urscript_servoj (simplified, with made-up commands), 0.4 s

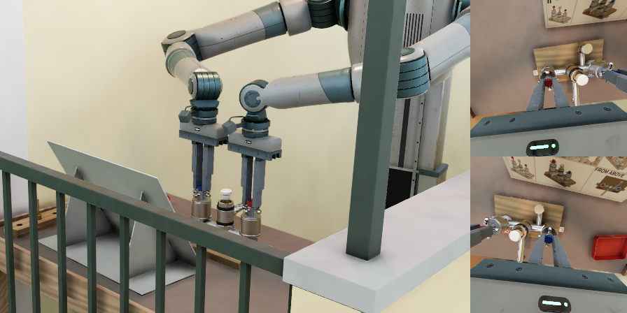R joints 56 55 -73 106 -111 84 -121, 547 -344 142, 0 0 -100, -18 -98 0, 20. L joints 75 -10 -99 65 -101 78 -112, 577 -182 142, 0 0 -100, -18 -98 0, 20. Torso joints 896. Base. Camera 2035 572 701, -84 -47 -26, -49 87 4
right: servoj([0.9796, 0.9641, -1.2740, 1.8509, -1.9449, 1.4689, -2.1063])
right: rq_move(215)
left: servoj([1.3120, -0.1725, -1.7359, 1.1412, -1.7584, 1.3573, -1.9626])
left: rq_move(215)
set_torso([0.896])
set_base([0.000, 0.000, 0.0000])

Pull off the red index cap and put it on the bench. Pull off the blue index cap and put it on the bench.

right: servoj([0.9968, 0.9729, -1.2652, 1.8709, -1.9261, 1.4924, -2.0995])
right: rq_move(237)
left: servoj([1.3339, -0.1660, -1.7245, 1.1667, -1.7465, 1.3756, -1.9495])
left: rq_move(238)
set_base([0.000, 0.000, -0.0003])
